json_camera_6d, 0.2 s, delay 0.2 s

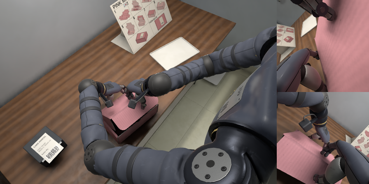R -8 38 819, 4 59 81, -68 -58 45, 58, tips 15 10 124, 23 83 125, 7 83 125, -10 40 66, -21 39 59. L -109 40 970, 2 56 83, -70 60 -39, 96, tips 14 13 123, 24 -105 125, 6 -106 126, -10 -41 66, -21 -39 60. Base. Camera 1648, -2 -56 -83
{"right": {"position": [-0.008, 0.038, 0.819], "rotation": [-0.733, 0.566, -0.377, -0.679, -0.579, 0.450], "gripper": 0.058, "thumb": [0.015, 0.010, 0.124], "index": [0.023, 0.083, 0.125], "middle": [0.007, 0.083, 0.125], "ring": [-0.010, 0.040, 0.066], "little": [-0.021, 0.039, 0.059]}, "left": {"position": [-0.109, 0.040, 0.970], "rotation": [0.715, 0.571, -0.403, -0.699, 0.599, -0.391], "gripper": 0.096, "thumb": [0.014, 0.013, 0.123], "index": [0.024, -0.105, 0.125], "middle": [0.006, -0.106, 0.126], "ring": [-0.010, -0.041, 0.066], "little": [-0.021, -0.039, 0.060]}, "base": [0.000, 0.000, 0.000]}

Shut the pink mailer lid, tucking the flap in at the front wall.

{"right": {"position": [-0.010, 0.044, 0.836], "rotation": [-0.737, 0.563, -0.374, -0.672, -0.665, 0.325], "gripper": 0.057, "thumb": [0.015, 0.012, 0.124], "index": [0.023, 0.083, 0.125], "middle": [0.007, 0.084, 0.125], "ring": [-0.010, 0.040, 0.066], "little": [-0.021, 0.039, 0.060]}, "left": {"position": [-0.109, 0.040, 0.970], "rotation": [0.715, 0.572, -0.402, -0.699, 0.599, -0.391], "gripper": 0.096, "thumb": [0.016, 0.012, 0.124], "index": [0.024, -0.106, 0.124], "middle": [0.006, -0.106, 0.126], "ring": [-0.010, -0.041, 0.066], "little": [-0.021, -0.039, 0.060]}, "base": [0.000, 0.000, 0.000]}
